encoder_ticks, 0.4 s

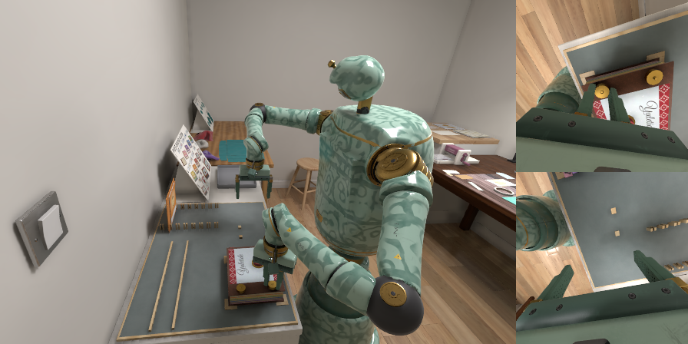R joints 99 35 -101 121 115 -96 26, 387 -113 953, 1 0 -100, 100 -1 1, 110. L joints 53 56 -64 126 101 -115 163, 366 241 873, 0 1 -100, 88 -48 -1, 25. Torso joints 327. Base. Camera 504 763 1462, -13 -90 -42, -99 12 5
3177,2442,898,3425,3357,951,2346,110,2649,2686,1316,3481,3203,743,3904,25,327,0,0,2048

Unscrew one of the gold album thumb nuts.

3177,2442,898,3425,3357,951,2346,110,2644,2684,1323,3481,3203,736,3715,40,327,0,0,2048
